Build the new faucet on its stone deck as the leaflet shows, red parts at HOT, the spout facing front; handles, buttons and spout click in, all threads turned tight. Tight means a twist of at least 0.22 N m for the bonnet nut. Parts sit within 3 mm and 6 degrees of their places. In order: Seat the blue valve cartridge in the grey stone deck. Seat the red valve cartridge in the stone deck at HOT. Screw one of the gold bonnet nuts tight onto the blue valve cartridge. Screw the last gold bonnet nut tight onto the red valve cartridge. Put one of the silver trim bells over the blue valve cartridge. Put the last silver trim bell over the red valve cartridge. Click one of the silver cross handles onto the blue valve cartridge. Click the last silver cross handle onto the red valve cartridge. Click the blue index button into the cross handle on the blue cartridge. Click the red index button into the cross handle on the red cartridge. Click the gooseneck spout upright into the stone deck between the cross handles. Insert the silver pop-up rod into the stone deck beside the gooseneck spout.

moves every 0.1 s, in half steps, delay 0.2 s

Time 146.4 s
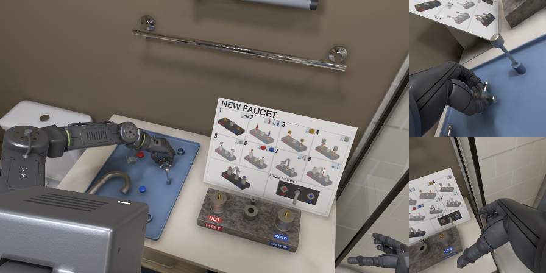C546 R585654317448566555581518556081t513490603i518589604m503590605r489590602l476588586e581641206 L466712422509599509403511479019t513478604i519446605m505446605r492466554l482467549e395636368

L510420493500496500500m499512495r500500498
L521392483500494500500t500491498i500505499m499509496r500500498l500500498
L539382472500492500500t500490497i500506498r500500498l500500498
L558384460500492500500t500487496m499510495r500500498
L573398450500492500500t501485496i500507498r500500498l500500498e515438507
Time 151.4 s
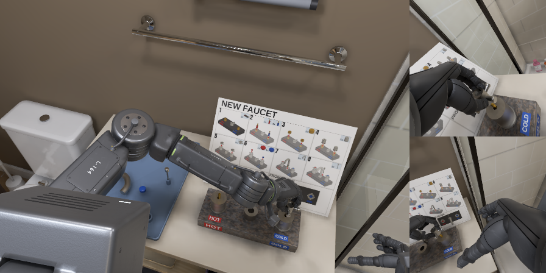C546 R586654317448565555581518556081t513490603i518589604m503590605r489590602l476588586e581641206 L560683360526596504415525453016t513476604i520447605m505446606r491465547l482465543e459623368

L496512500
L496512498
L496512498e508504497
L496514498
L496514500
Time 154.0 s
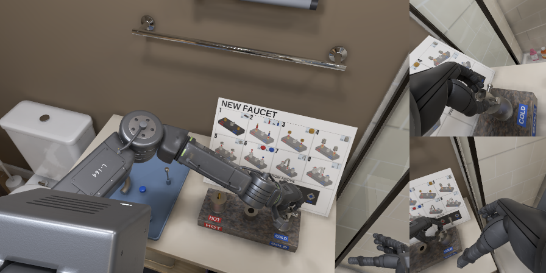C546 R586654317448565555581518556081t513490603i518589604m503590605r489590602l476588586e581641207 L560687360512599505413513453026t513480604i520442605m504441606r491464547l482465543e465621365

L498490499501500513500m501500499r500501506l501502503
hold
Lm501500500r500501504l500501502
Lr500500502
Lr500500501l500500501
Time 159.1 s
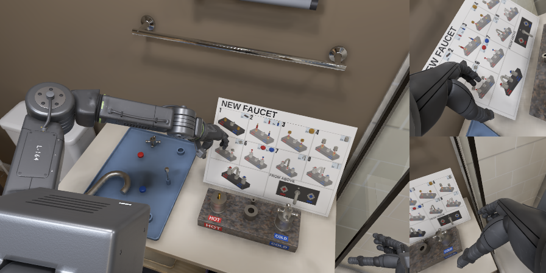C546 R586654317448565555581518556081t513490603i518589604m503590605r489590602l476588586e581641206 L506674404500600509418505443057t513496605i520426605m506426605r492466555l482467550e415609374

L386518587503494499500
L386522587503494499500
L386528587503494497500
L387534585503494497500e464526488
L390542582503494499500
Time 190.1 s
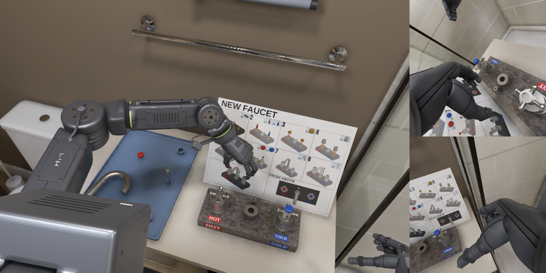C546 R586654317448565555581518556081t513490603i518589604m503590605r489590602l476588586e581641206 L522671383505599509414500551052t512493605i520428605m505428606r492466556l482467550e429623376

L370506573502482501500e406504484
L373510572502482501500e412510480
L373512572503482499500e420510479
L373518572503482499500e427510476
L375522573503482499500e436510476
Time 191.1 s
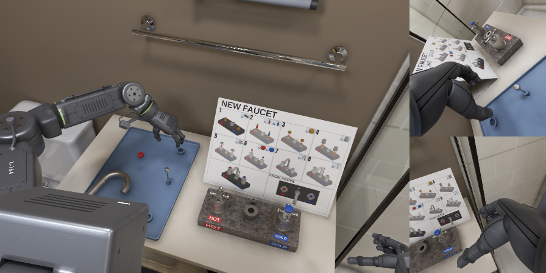C546 R585654317448565555581518556081t513490603i518589604m503590605r489590602l476588586e581641206 L471677415504599513404500529052t512493605i520428605m505428606r492466556l482467550e394626369

L396578560503482499500
L412594550502482501500
L430606538504482500500
L454606523504486502500
L475594513504490502500
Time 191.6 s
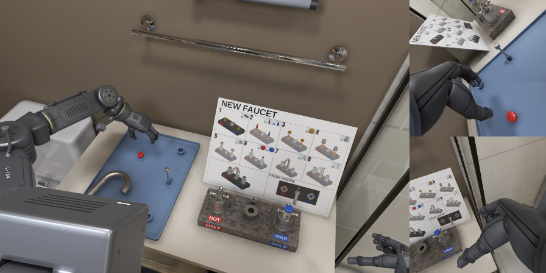C546 R585654317448566555581518556081t513490603i518589604m503590605r489590602l476588586e581641207 L448691429503599515401500517052t512493605i520428605m505428606r492466556l482467550e390631366

L490564502
hold
L501510498
hold
hold
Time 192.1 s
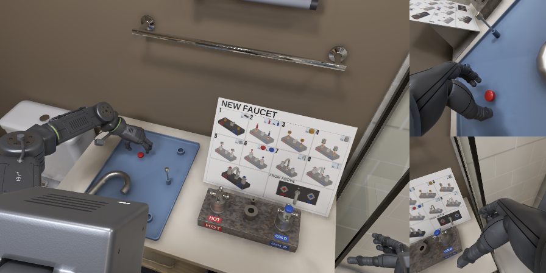C546 R585654317448566555581518556081t513490603i518589604m503590605r489590602l476588586e581641207 L442709433501599516400500510052t512493605i520428605m505428606r492466556l482467550e393639367

hold
hold
hold
L502498496
L502498495e503494503
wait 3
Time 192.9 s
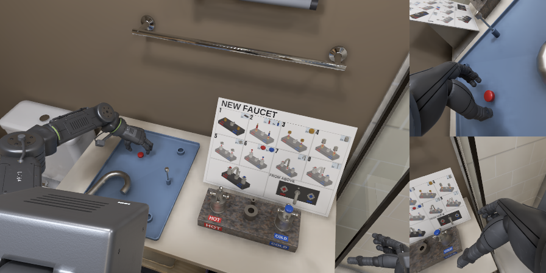C546 R585654317448566555581518556081t513490603i518589604m503590605r489590602l476588586e581641207 L442709433501599517400499510052t512493605i520428605m505428606r492466556l482467550e393639367

hold
L500510500499500497500t500497500i500504500m500504500
L502522501t500492500i500509500m500510500
L502528501t501498500i500501500m500501500
L503526499t501492499i500504500m500504499r500500498l500500499
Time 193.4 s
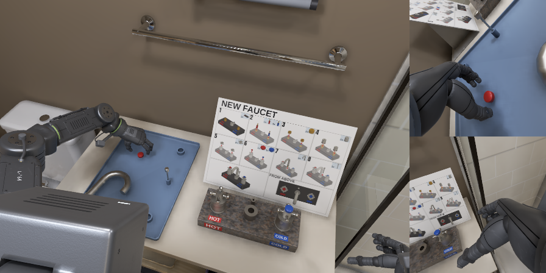C546 R585654317448566555581518556081t513490603i518589604m503590605r489590602l476588586e581641207 L443710433502599516400500510049t512492605i520430605m505430606r492466556l482467550e393638367

L501518498t500498500i500504500m500504500r499500500l500500501
L501512498t500496500
Lt500498500i500502500m500501500r500500501l500500501
Lt501489498i499505499m500504498r500500498l500499499
Lt500499500i500502500m500502500r501500500l500500499
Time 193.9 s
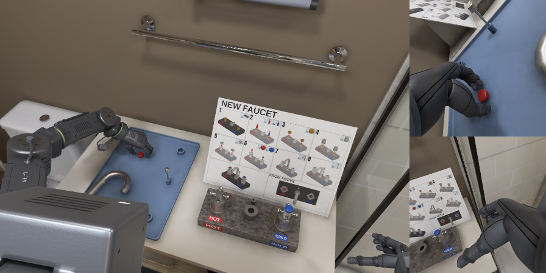C546 R585654317448565555581518556081t513490603i518589604m503590605r489590602l476588586e581641206 L443714433502599516400501510035t513485605i520437605m505437606r491466556l482467550e396641367

Lt500493499i500505499m500505499r500500499
Lt499504501i500499501m500499501r500500501l500500501
Li500498500
Lt500498500i500504500m500504500
Lt500495500m500505500
Lm500505500
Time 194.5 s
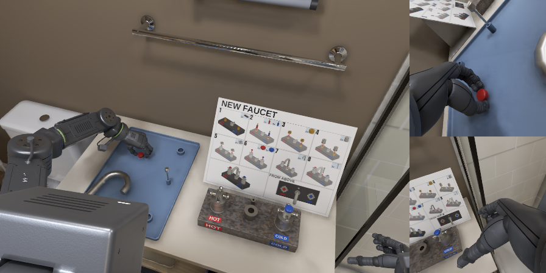C546 R585654317448566555581518556081t513490603i518589604m503590605r489590602l476588586e581641206 L443715433502599516400500510029t513481605i520440605m505439605r492466555l482467550e396642367

Lt500496500i500504500m500505500
Lt500496500i500504500m500505500
Lt500501500i500502500m500505500
Lt500496499m500501499
Lt501489497i499504499m500504498r500500498l501500498
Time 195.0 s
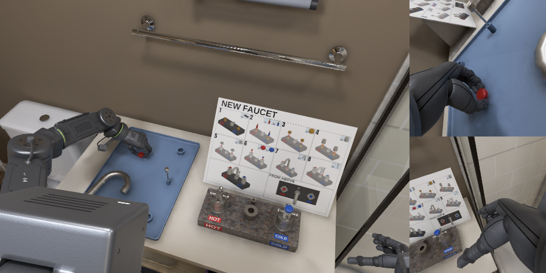C546 R585654317448566555581518556081t513490603i518589604m503590605r489590602l476588586e581641206 L443715433502599516400500510018t513477605i520446605m505446605r492466556l482467550e396642367

Lt501485496
Lt501487496i499505498m500505498r500500497
L499482497i499507498m500506498l501500498
L502452496r500500498
L506416492501504498500r500500498l500500498
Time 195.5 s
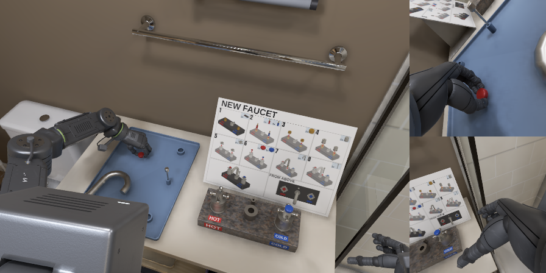C546 R585654317448566555581518556081t513490603i518589604m503590605r489590602l476588586e581641207 L443715433502599516400500510016t513475604i520446605m505447605r492466554l482467549e396642367

L516390483501506498500
L531378470500510500500r500500498l500500498e466444489
L548380458500510500500t501486496i499507498m499507497r500500498e470446489
L564390446500510500500t501484495i499508497m499508496r500500498l500499498
L576404434500510500500t501483494i499509497m499509496r500499498
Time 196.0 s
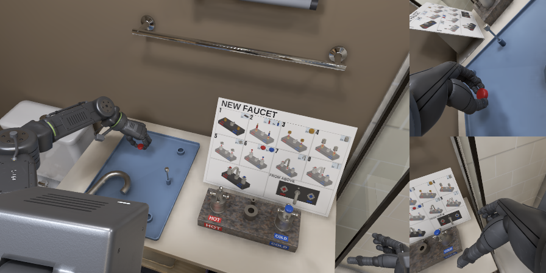C546 R585654317448566555581518556081t513490603i518589604m503590605r489590602l476588586e581641206 L445699431503599516401501513016t513475604i520446605m506447605r492467551l482467546e390634366

L586420427500510500500l500499498
L594434419498512499500m500508497
L599446417498512499500r500499499l500499499
L603458413498510499500e522484514
L606468412500510500500e530484520
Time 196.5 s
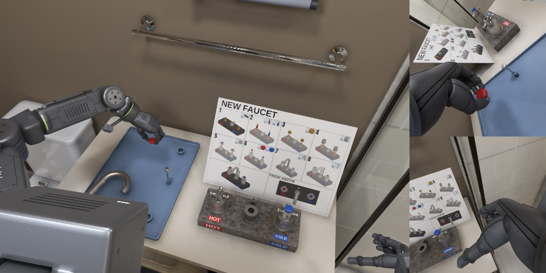C546 R585654317448565555581518556081t513490603i518589604m503590605r489590602l476588586e581641206 L461679418503599517402500520015t513475604i520447605m505447605r492466548l482466543e386627365

L607478410498510499500e541486521
L608486411499512497500t502483495r499499499e550490525
L608492411499510497500e556492527
L608500411501510498500e568490529
L607506410500510500500
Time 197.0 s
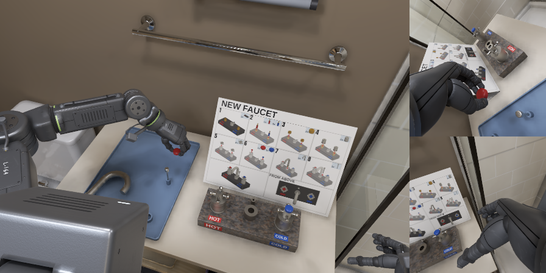C546 R585654317448566555581518556081t513490603i518589604m503590605r489590602l476588586e581641206 L483673400504599516404500527015t512475604i520447605m505447605r492465547l482465543e393624368

L604516411500512500500
L601524414501510498500
L586534427499508497500
L559546448499506497500
L531544470
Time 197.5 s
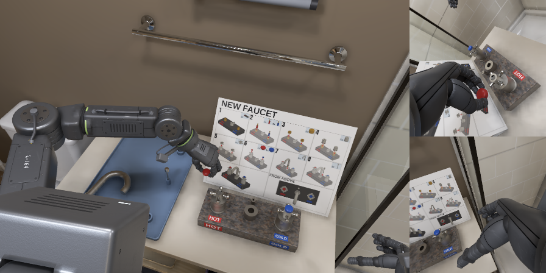C546 R586654317448566555581518556081t513490603i518589604m503590605r489590602l476588586e581641206 L505675381505599516406500534015t513475604i520447605m505447605r491464547l482465543e408623374

L510530487
L502512496
Le502494501
hold
hold
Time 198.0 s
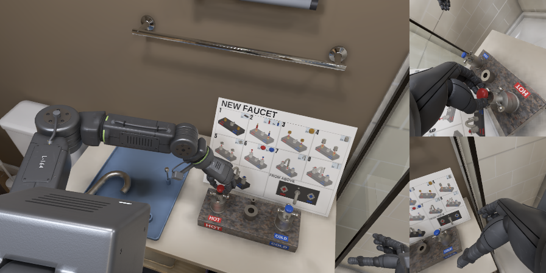C546 R586654317448565555581518556081t513490603i518589604m503590605r489590602l476588586e581641206 L513682374507599515407501536015t513475604i520447605m505447605r491464547l482465543e416626375

hold
hold
L496498500497500501500
L494500499494502504500
L496504500
L496508500495500502500
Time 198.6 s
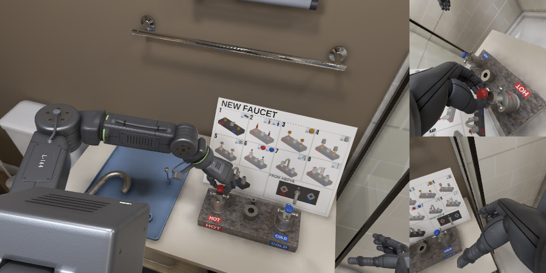C546 R586654317448565555581518556081t513490603i518589604m503590605r489590602l476588586e581641206 L513682374507599515407501537015t513475604i520447605m505447605r491464547l482465543e416625375

L498512499
L498512499
L498514499
L496514498
L496514498
